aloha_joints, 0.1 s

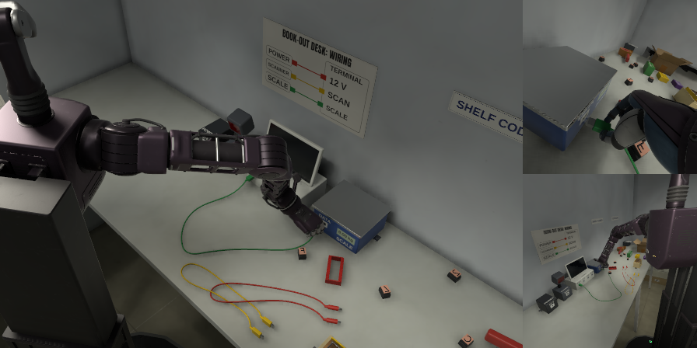R joints 62 67 -123 76 -136 60 -3, 331 -570 47, 27 -23 -94, -54 -84 5, 4, tips 11 28 104, 15 52 105, 6 38 53, -8 36 47, -18 35 43. Torso joints 848. Base. Camera -633 -558 1139, 73 12 -68, 17 -99 1
[1.088, 1.173, -2.149, 1.332, -2.375, 1.052, -0.053, 0.05, 0.011, 0.028, 0.104, 0.015, 0.052, 0.105, 0.006, 0.038, 0.053, -0.008, 0.036, 0.047, -0.018, 0.035, 0.043, 0.848, 0.000, 0.000, 0.000]

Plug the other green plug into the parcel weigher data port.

[1.090, 1.169, -2.146, 1.325, -2.364, 1.055, -0.056, 0.00, 0.015, 0.048, 0.096, 0.017, 0.032, 0.097, 0.005, 0.038, 0.053, -0.008, 0.035, 0.047, -0.018, 0.035, 0.043, 0.848, 0.000, 0.000, 0.000]
